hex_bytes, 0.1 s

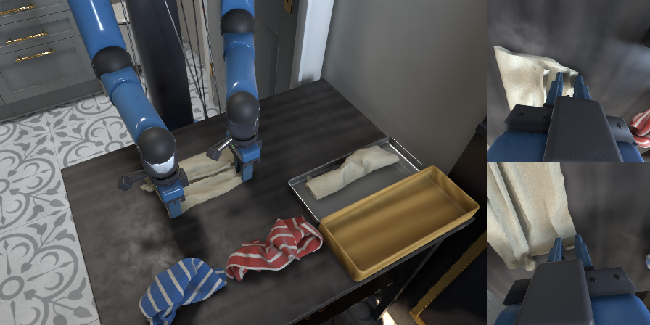R -178 774 521, 0 100 0, 46 0 -89, 23. L -5 776 636, 0 100 0, 46 0 -89, 23. Base. Camera 790, 0 76 65, 100 1 0

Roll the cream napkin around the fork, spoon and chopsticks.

80080180A800800800C0D800800818800800800C09800800800
